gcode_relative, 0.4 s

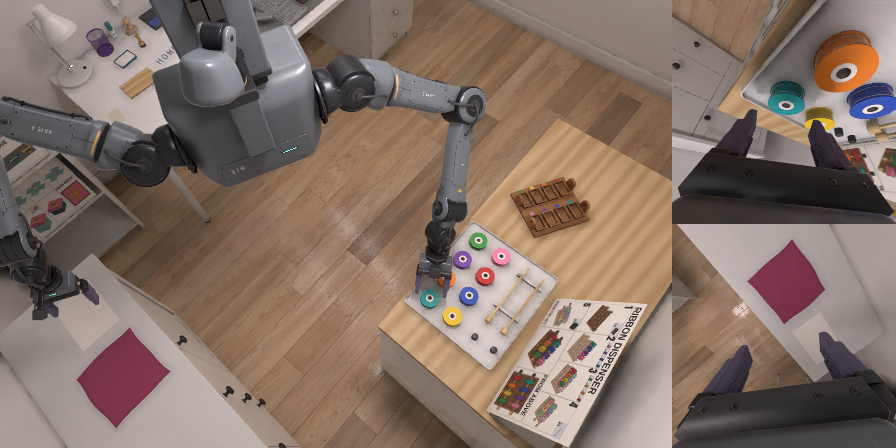R 151 -613 350, 13 -11 -99, -5 -99 11, 94. L 423 321 71, 48 -30 -82, 53 85 0, 73. Base. Camera 760 0 1472, -43 9 -90, 37 92 -9

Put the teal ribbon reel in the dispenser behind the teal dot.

T2 G91 G1 X2.7 Y-0.9 Z-10.5 A-0.5 B-0.1 C0.5 S72.8
